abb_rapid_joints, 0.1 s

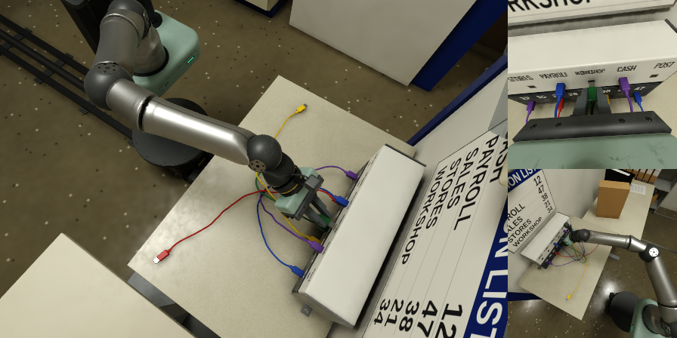R joints 52 70 78 68 94 -37 24, 826 -208 919, 79 0 -61, -1 -100 0, 15. Torso joints 383. Base. Camera 758 -433 1569, -19 34 -92, 83 55 3
MoveAbsJ [51.8,69.8,78.3,68.3,94.2,-37.0,24.2], vmax, fine, tool0;
g_MoveTo 14.9;
Set_torso [383.3];
Set_base [0.0,0.0,0.0];

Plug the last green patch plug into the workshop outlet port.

MoveAbsJ [50.9,70.3,78.4,66.7,94.6,-37.2,23.1], vmax, fine, tool0;
g_MoveTo 0.0;
